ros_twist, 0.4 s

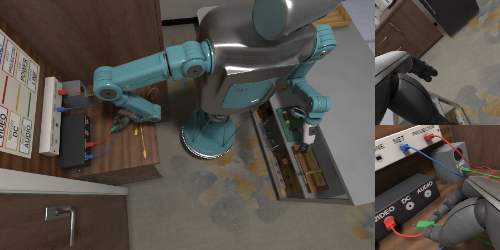R 82 -615 80, 44 -75 -50, -86 -51 0, 1, tips 16 34 125, 16 56 126, 6 45 63. L 336 239 127, -6 0 -100, -100 0 6, 96, tips 15 12 123, 21 -106 124, 4 -106 125. Base. Camera 466 -368 994, -33 12 -94, 21 98 5

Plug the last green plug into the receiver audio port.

right_twist: {linear: {x: -0.128, y: -0.108, z: -0.054}, angular: {x: 0.01, y: 0.00, z: -1.05}}
right_gripper: {position: 0.000}
right_thumb: {thumb_x: 0.001, thumb_y: 0.003, thumb_z: -0.002}
right_index: {index_x: 0.001, index_y: -0.005, index_z: -0.002}
right_middle: {middle_x: 0.000, middle_y: 0.003, middle_z: -0.002}
left_twist: {linear: {x: 0.000, y: 0.000, z: 0.000}, angular: {x: 0.00, y: 0.00, z: 0.00}}
left_gripper: {position: 0.096}
left_thumb: {thumb_x: 0.000, thumb_y: 0.000, thumb_z: 0.000}
left_index: {index_x: 0.000, index_y: 0.000, index_z: 0.000}
left_middle: {middle_x: 0.000, middle_y: 0.000, middle_z: 0.000}
cmd_vel: {linear: {x: 0.000, y: 0.000}, angular: {z: 0.000}}
